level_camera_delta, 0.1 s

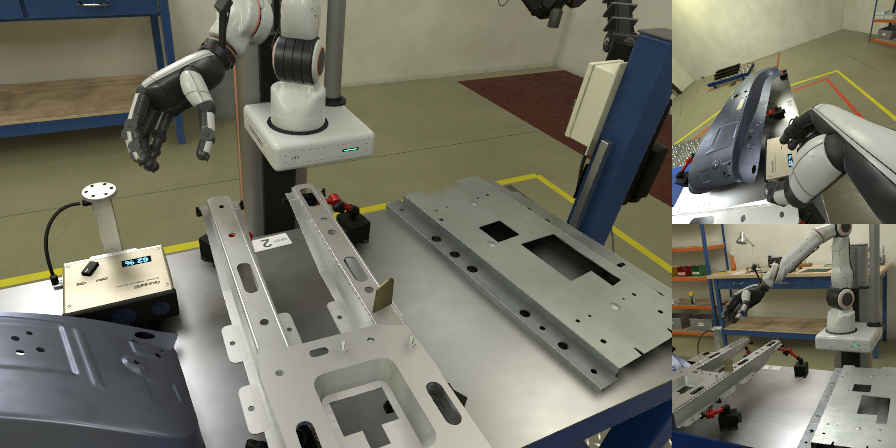R -250 396 760, 15 65 -74, -99 15 -7, 76, tips 21 18 177, 30 115 178, 6 114 178, -18 114 173, -39 128 155. Camera 1373, 3 57 82, 100 -6 0

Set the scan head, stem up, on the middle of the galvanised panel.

R486503497502519498493t500502500i500497500m500498500r500499500l500497501
